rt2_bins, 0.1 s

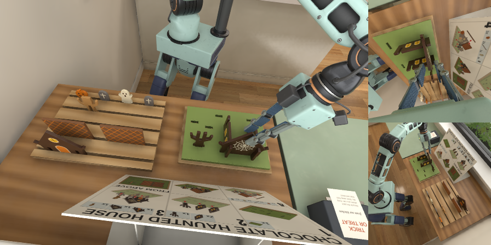R 437 413 129, 13 -34 -93, 93 36 0, 30. Camera 772 340 545, -54 -21 -81, -45 89 7

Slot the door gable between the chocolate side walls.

0 134 116 138 128 128 128 199
